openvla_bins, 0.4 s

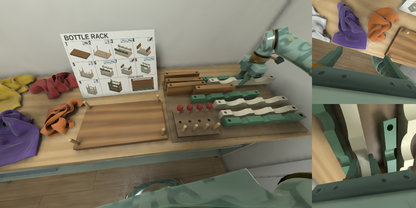R 463 -125 573, 0 61 79, 8 79 -61, 26. L -516 -29 241, 0 61 79, 98 -15 12, 110. Base. Camera 444, 0 -61 -80

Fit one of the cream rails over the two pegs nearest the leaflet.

128 127 126 128 128 128 1 128 128 128 128 128 128 255 128 128 128
